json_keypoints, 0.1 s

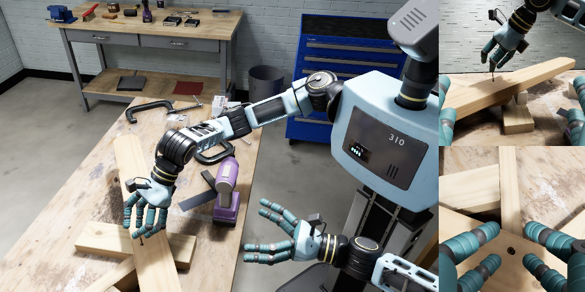R 680 -206 1091, 60 10 -79, 16 -99 0, 22, tips 19 -19 131, 19 20 131, -19 19 131, -19 -19 131. L 464 -26 1131, 61 -79 0, -79 -61 0, 112, tips 19 66 131, 19 -66 131, -19 -66 131, -19 66 131. Camera 788 322 1734, -43 -66 -62, -84 54 0
{"right": {"points": [607.0, -218.8, 1186.0, 676.1, -185.5, 1091.3, 683.0, -227.2, 1091.1], "thumb": [18.7, -18.7, 130.9], "index": [18.6, 19.8, 130.7], "middle": [-18.6, 18.7, 131.0], "ring": [-18.6, -18.8, 131.0]}, "left": {"points": [390.3, 69.1, 1131.1, 411.6, -66.1, 1131.0, 515.8, 14.5, 1130.4], "thumb": [18.6, 66.0, 131.1], "index": [18.6, -66.4, 130.9], "middle": [-18.6, -66.1, 131.0], "ring": [-18.6, 66.0, 131.1]}}

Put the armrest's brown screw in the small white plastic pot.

{"right": {"points": [615.9, -216.9, 1173.2, 686.0, -188.5, 1078.6, 691.3, -220.4, 1078.5], "thumb": [18.7, -15.5, 129.9], "index": [18.6, 14.5, 129.2], "middle": [-18.6, 13.5, 129.5], "ring": [-18.6, -13.6, 129.5]}, "left": {"points": [390.2, 69.1, 1131.1, 411.6, -66.1, 1131.0, 515.7, 14.5, 1130.5], "thumb": [18.6, 66.1, 131.0], "index": [18.6, -67.1, 130.0], "ring": [-18.6, 66.2, 131.0]}}
